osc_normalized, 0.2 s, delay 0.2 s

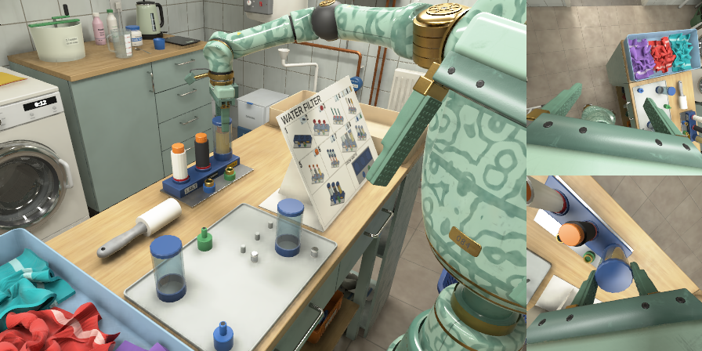R 335 -688 149, 0 -1 -100, -9 -100 1, 56. L 466 176 443, 41 -7 -91, 13 -98 13, 110. Base. Camera 670 315 598, -37 -78 -51, -91 41 3

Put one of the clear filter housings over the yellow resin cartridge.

[-0.001, -0.002, -0.001, -0.001, -0.001, -0.003, -0.29, 0.000, 0.000, 0.000, 0.000, 0.000, 0.000, -1.00, 0.000, 0.000, 0.000]
